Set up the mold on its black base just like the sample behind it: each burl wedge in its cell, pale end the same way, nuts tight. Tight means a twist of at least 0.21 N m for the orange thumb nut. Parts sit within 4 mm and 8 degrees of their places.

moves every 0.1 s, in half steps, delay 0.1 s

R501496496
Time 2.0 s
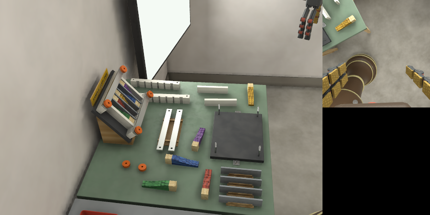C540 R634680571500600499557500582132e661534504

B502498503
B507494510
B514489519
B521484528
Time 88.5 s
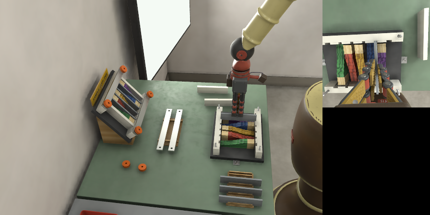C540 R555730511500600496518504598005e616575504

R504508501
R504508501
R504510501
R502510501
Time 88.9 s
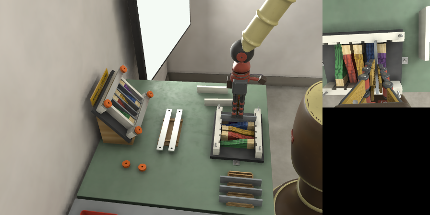C540 R556732511500600496518504598005e615576504

R502510501
R502508501
R502508501
R500508500
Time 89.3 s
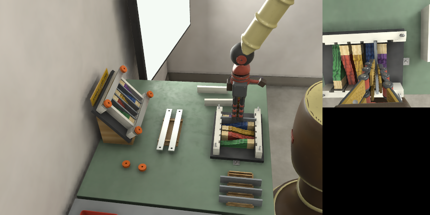C540 R556735511500600496518504598005e613577504

R500506500
hold
hold
hold
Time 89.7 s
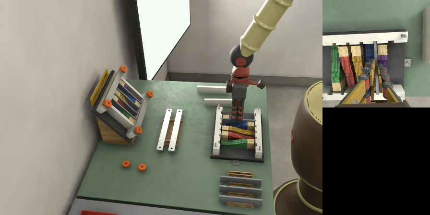C540 R555736511500600496517504598005e612578504

R503498503500500500504
hold
hold
R502496501
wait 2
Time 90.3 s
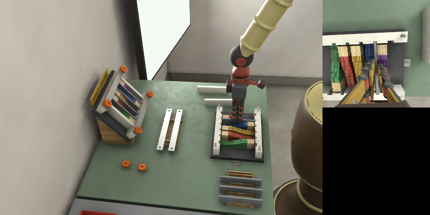C540 R555736511500600496517504598010e612578504

hold
hold
R502482501500500500514
R501466496
R499454470
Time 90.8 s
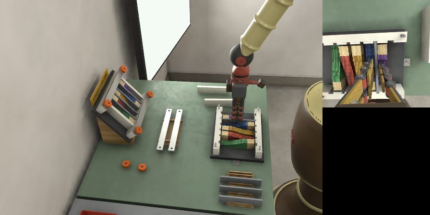C540 R555733510500600496518504598020e614576504

R496456438
R495466408502500501500
R497482392
R497492385501500498500
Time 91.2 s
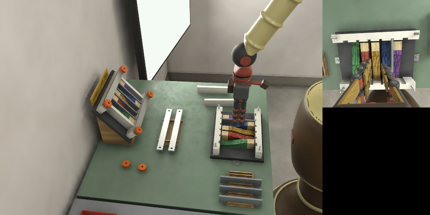C540 R554726493499600498518502598024e619573496

R496498383
R493500384498500499500
R491498385
R492496388498500499500
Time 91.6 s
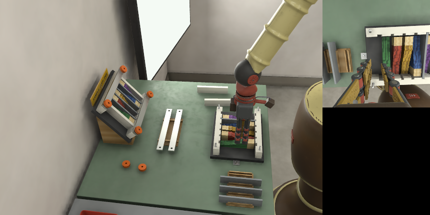C540 R553726468500600500518500598024e616575487

R491496389
R492502392
R495506402498500499500
R497512430
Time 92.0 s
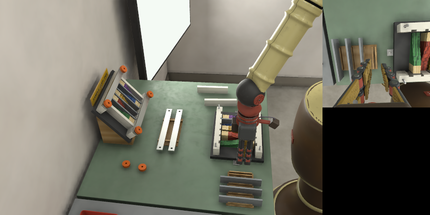C540 R551727446501600500518499598024e612578476

R496512460
R498508484
hold
hold
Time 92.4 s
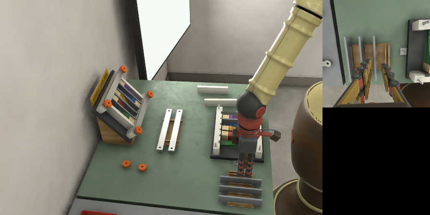C540 R550729440501600500518500598024e610580473

hold
R501510498
R498524495500502500491
R498536495
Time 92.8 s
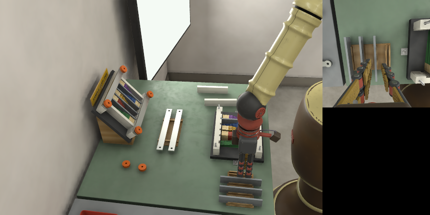C540 R550732440501600500518500598024e608581472

R499536497499500502500
R502530501
R503518503
R502506501
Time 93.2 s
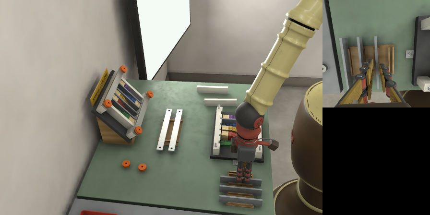C540 R549739439500600500518500598015e604585470

R502500501
hold
hold
R503496503
R501496503500500500493
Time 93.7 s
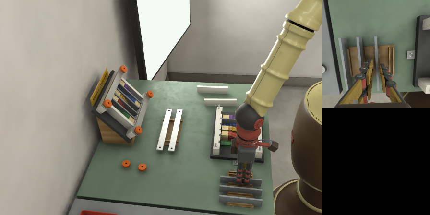C540 R549739439500600499518501598015e604585469

R501496503
hold
hold
hold
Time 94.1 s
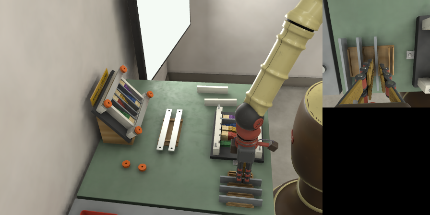C540 R549739439500600499518500598007e604585470

hold
R502496501500500500495
hold
hold
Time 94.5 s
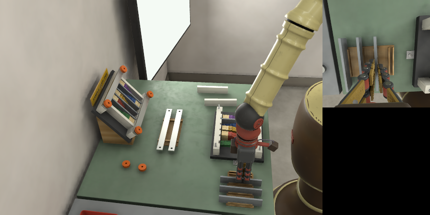C540 R549739439500600500518500598006e604585470

hold
hold
hold
hold
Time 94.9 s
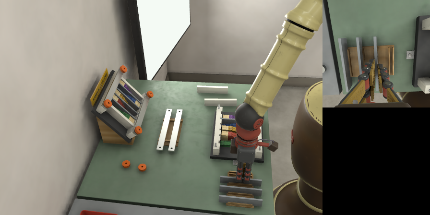C540 R549739439500600500518500598005e604585469

hold
R502486501
R502472501
R504446501
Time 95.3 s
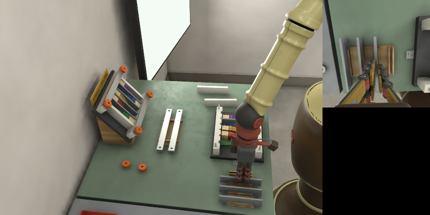C540 R549737439500600500518500598005e605584470

R506428511
R511422545
R515430585498500499500
R516454613
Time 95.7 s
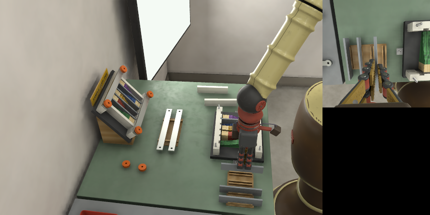C540 R551723448500600498518502598005e615575479

R517476629500500500500
R516492637500500500500
R516496641
R519500640
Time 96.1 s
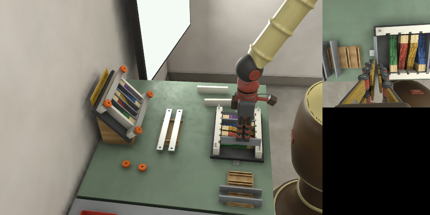C540 R554720476500600496518504598005e622571491

R520504632502500501500
R519512612
R516520587
R511526556
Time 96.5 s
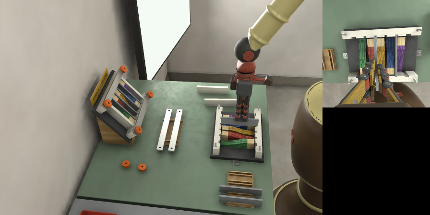C540 R557722499499600495518505598005e624571499

R506524528
R505514510
R503502503500500500500
R504498501
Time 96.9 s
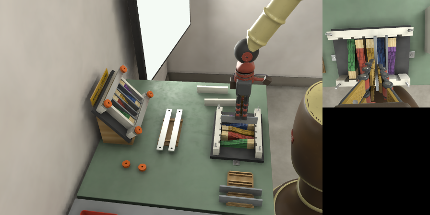C540 R557726502500600496518504598005e621573500

hold
hold
hold
R500498500
R496500499
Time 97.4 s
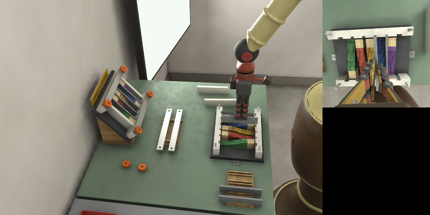C540 R557726502500600496518504598005e621573500

R496504500
R497508501
R499508502
R501506503
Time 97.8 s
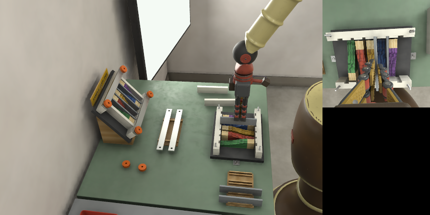C540 R556728502500600496518504598005e619574500

R501508503
R499510502
R502496501
hold
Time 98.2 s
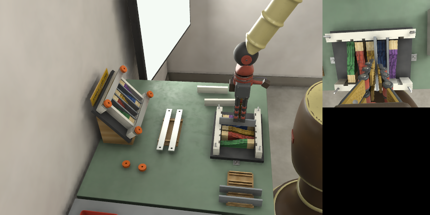C540 R556729502498600496518504598005e618574500

hold
hold
hold
hold
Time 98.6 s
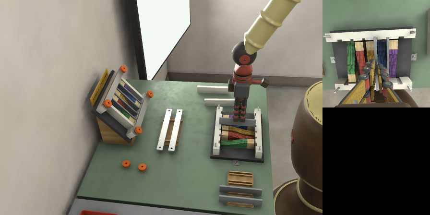C540 R556728502500600496518504598005e618574500

R502490501
R504486501500498500500
R506488500
R508494501
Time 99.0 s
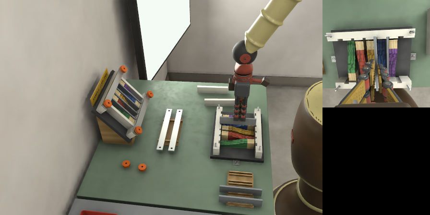C540 R557727502500600496517504598005e619573500

R506496500
hold
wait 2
R502500501
hold
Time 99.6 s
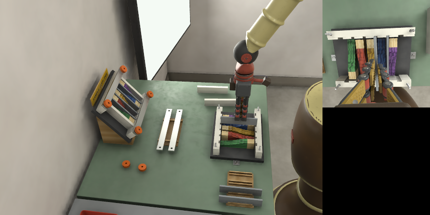C540 R557727502500600496517504598005e620573500

R502504501
R502506501
R504508501
R504508501
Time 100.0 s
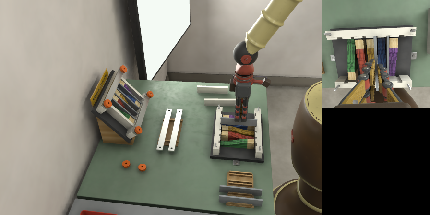C540 R557728502500600496517504598005e618574500

R506508502
R504510501
R504508501
R504508501
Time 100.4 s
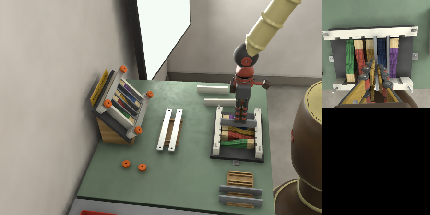C540 R557731502500600496517504598005e617575500

R504506501
R504508501
R505508504
R505508504
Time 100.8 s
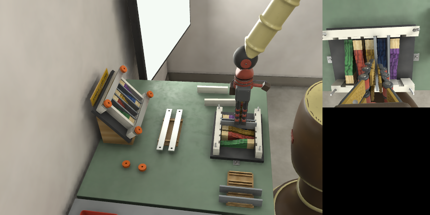C540 R557733502500600496517504598005e615576500

R504508501
R504508501
R504508501
R504508501
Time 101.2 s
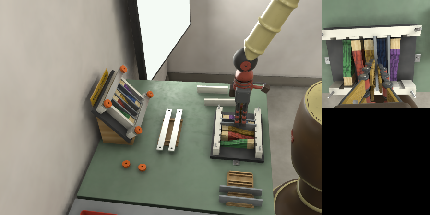C540 R557735502500600496517504598005e613577501

hold
hold
hold
R504498501500500500514
R504498501500500500504
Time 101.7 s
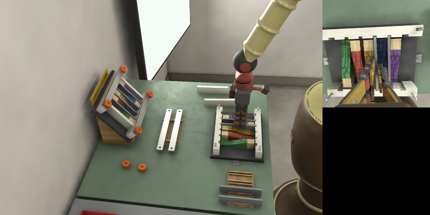C540 R557736502500600496517504598005e613577501

hold
hold
hold
hold
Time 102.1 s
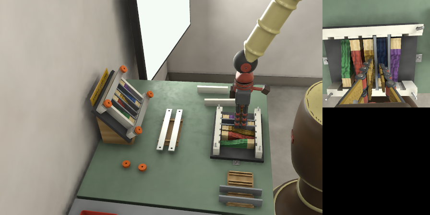C540 R557736502500600496517504598020e613577501

hold
hold
hold
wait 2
R501482498500500500514
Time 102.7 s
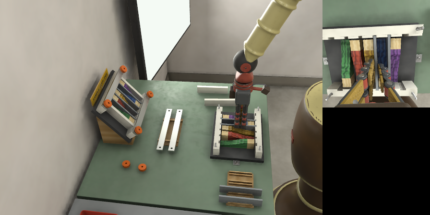C540 R557736502500600496517504598010e612577501

R501464492
R500452468
R500454438
R495466408
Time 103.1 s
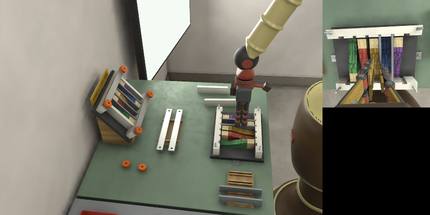C540 R557728495500600497517503598016e619574498

R492482388500500500500
R487492377500500500500
R486494375500500500500
R487496377
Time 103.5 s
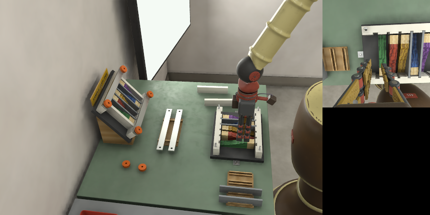C540 R554726471500600499517501598024e618574488

R487496377498500499500
R492498377498500499500
R495498378498500499500
R496502387498500499500
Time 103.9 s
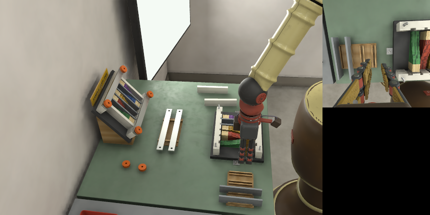C540 R552726445500600500517500598024e613577476

R496506400498500499500
R496512426
R498514454
R501508481
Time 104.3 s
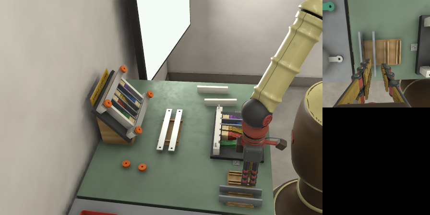C540 R551729428501600500517499598024e610581467

hold
hold
hold
R504512506
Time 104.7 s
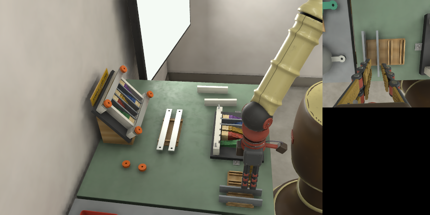C540 R551729428500600499517501598024e609581467

R505528510500500500491
R505540510
R502542505
R503534503
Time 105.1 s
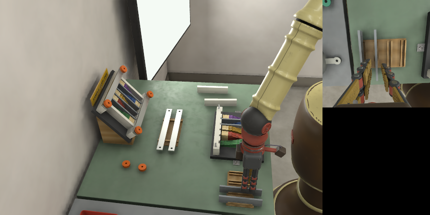C540 R552737429501600500517500598023e606585465

R502520501499502502500
R502506501
hold
hold
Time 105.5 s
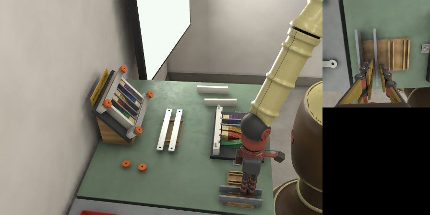C540 R552740429500600499518501598015e604586464

hold
R502496501500500500493
hold
hold
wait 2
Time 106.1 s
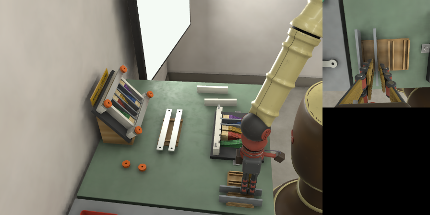C540 R552740429500600499518501598008e604586464

hold
R502498501500500500495
hold
hold
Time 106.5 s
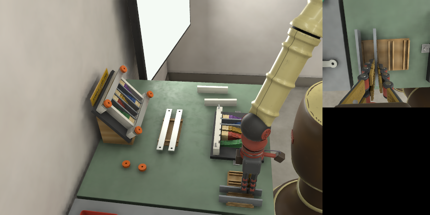C540 R552740429500600500518500598006e604586464

hold
hold
hold
hold
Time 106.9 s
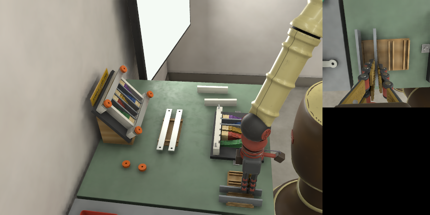C540 R552740429500600500518500598005e604586464

hold
R501486503
R501474503
R502458501
